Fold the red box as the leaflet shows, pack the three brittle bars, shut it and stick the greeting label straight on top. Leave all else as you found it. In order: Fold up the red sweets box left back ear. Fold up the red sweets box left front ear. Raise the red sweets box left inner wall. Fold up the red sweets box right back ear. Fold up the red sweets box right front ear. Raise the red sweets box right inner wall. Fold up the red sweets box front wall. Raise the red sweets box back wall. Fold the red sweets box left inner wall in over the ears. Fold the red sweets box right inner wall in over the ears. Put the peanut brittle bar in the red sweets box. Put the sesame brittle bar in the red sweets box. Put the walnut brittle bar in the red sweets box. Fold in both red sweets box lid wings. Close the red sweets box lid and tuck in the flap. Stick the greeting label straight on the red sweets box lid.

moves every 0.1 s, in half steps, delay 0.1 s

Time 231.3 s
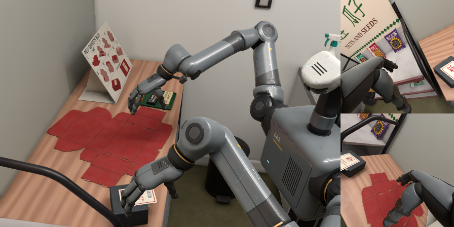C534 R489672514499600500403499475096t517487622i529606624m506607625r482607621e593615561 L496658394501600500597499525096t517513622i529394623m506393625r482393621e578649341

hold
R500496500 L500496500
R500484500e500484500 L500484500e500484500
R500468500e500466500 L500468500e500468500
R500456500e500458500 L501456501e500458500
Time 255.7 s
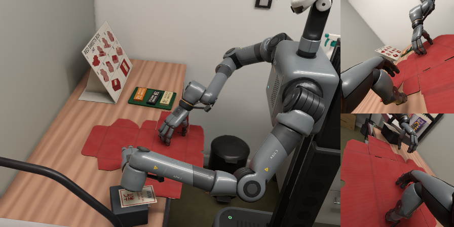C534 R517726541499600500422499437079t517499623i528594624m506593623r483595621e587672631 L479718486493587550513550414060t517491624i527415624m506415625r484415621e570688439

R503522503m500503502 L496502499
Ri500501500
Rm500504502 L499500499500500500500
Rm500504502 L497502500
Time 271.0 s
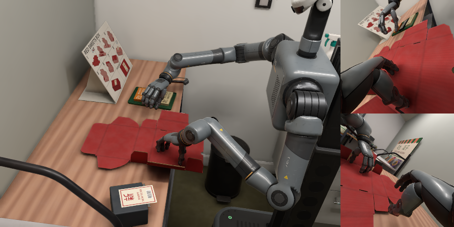C534 R491711578471581449457441431050t517514624i527580625m506580624r484580621e597670637 L515726513488599500563508422080t517502623i528405625m506406626r483405621e604702443

R483538480
R488534463 Li500501500m500497500
R488520444 Lt500492501i500504501m500501500
R489502442e493500493 L493532499498502490500t500487501i500506501m500503500
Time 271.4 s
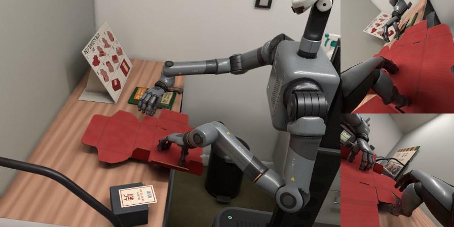C534 R488718574469574441465433435050t517514624i527580625m506580624r484580621e592679628 L516726513478597501561515422080t517501624i528405625m506404625r483405621e609702442

R492488459e494492503 L490532499498502479500t500488501
R493478473 L489534497497500469500
R493474473 L490534499495500468500t500488501i500504500m500502500e456502516
R491474466 L491534497495502473500t501489501
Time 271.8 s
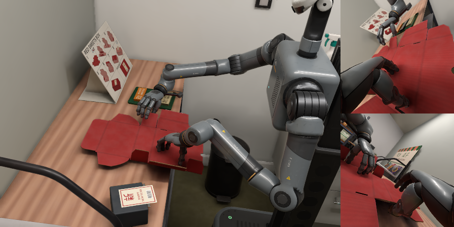C534 R487717565469574441465433434051t517513624i527580625m506580624r484580621e591678628 L516726513486599501562509422079t517501624i528407625m506404624r483405621e603702443

R489480456t501502499 Lt501489501i500503500
R489490451t501503499 Lt500491501
R489502448 L500534497t500494501i500501501
R489516448e484506482 Lt500496500i500501500
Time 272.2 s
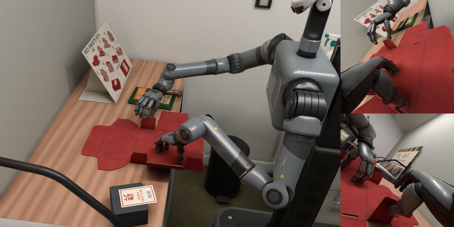C534 R486711555469574441465433434051t517512623i527580625m506580624r484580621e589677627 L515727514499600500563501422078t517501624i528407625m506405624r483405621e598702445

R489530453t500502500e484510479 Li500499500m500500501
R491534466e488514478 L500534494t500497501
R493536479e495514479 L500534497t500497501
R496528487t500501501 L500534497
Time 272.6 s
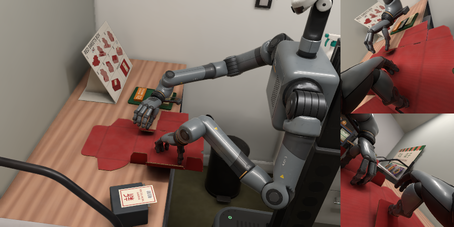C534 R484715545469574441465433434049t517514623i527580625m506580624r484580621e585679623 L515727514499600500563501422078t517502623i528407625m506406624r483405621e598702445

R494516494 Lt500498500
hold
Li500498500
Rt500499500 Lt500498500
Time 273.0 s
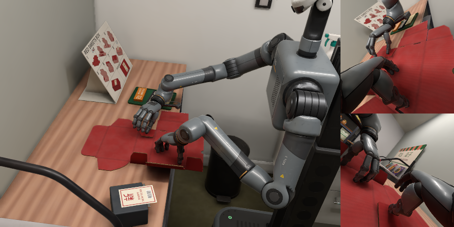C534 R484718544469574441465433434048t517515624i527580625m506580624r484580621e585680621 L515727514499600500563501422078t517502624i528408625m506406624r483405621e598702445

hold
Rt500498500
R492506500
R490508502t500497500
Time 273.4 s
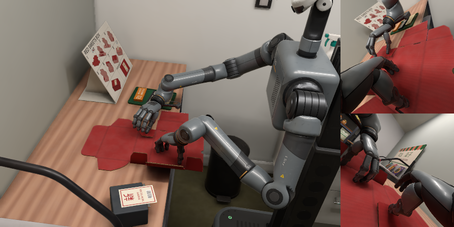C534 R484718544469574441465433434049t517515624i527580625m506580624r484580621e585680621 L515727514499600500563501422078t517502623i528408625m506406624r483405621e598702445

hold
hold
R487468510499502501500
R481430523496506501500t499497500
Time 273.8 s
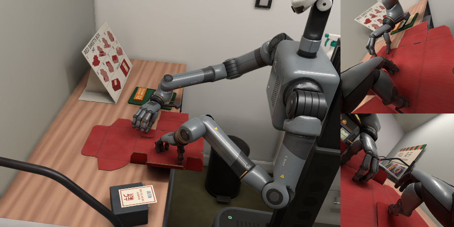C534 R484718544469574441465433434049t517514624i527580625m506580624r484580621e584680620 L515727514499600500563501422079t517502623i528408625m506406624r483405621e598702445

R478424543494506503500
R480440561494504503500t500501500e509476531
R480462578494504503500e513482527
R484486585496506501500 L501534496496500496500
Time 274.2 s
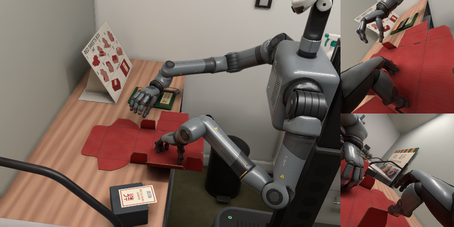C534 R480702555464571440464430438051t517513624i527580625m506580624r484580621e586675627 L515727514499600500563501422079t517502623i528408625m506406624r483405621e598702445

R491526578496506501500 L503534494497500506500
R494560561494506503500 L506534494497500517500
R495582526494506503500 L507534496499500521500
R491586494494504503500 L506532494500500523500
